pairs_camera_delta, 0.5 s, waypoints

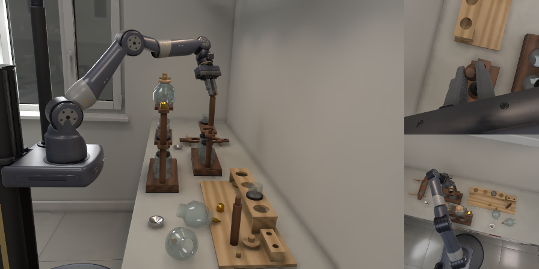R 47 -183 1353, 23 96 -15, -82 11 -56, 15. Base. Camera 1399, 5 -96 -28

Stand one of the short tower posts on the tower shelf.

position x=-5 y=+23 z=-9 rotation rx=-0.2 ry=+0.0 rz=+0.3 grip=-6
